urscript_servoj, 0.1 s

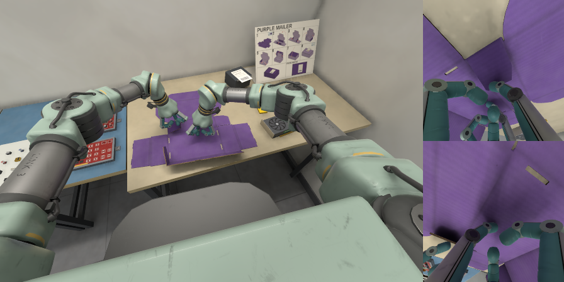R joints 73 21 -94 73 -115 74 31, 561 -55 18, 1 26 -96, -100 1 -1, 10, tips 0 1 146, 16 10 109, -17 9 108. L joints 79 8 -101 46 -99 77 11, 624 32 43, -1 -24 -97, 100 -3 0, 10, tips 0 -1 146, 16 -10 108, -16 -9 108. Torso joints 443. Base. Head -13 55. Camera 94 -17 628, 55 -12 -82, -22 -98 0
servoj([1.2700, 0.3587, -1.6411, 1.2716, -1.9987, 1.2993, 0.5429]) # right
rq_move(237) # right
set_thumb([0.000, 0.001, 0.146]) # right
set_index([0.016, 0.010, 0.109]) # right
set_middle([-0.017, 0.009, 0.108]) # right
servoj([1.3793, 0.1310, -1.7653, 0.7984, -1.7198, 1.3448, 0.2004]) # left
rq_move(237) # left
set_thumb([0.000, -0.001, 0.146]) # left
set_index([0.016, -0.010, 0.108]) # left
set_middle([-0.016, -0.009, 0.108]) # left
set_torso([0.443])
set_base([0.000, 0.000, 0.0000])
set_head([-0.2214, 0.9639])

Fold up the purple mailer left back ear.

servoj([1.2518, 0.3509, -1.6445, 1.2496, -2.0007, 1.2877, 0.5406]) # right
rq_move(215) # right
set_thumb([0.000, -0.019, 0.155]) # right
set_index([0.017, 0.009, 0.109]) # right
set_middle([-0.017, 0.010, 0.109]) # right
servoj([1.4505, 0.2463, -1.7591, 0.9315, -1.7072, 1.3872, 0.1975]) # left
set_thumb([0.000, 0.000, 0.147]) # left
set_base([0.000, 0.000, -0.0002])
set_head([-0.2195, 0.9627])
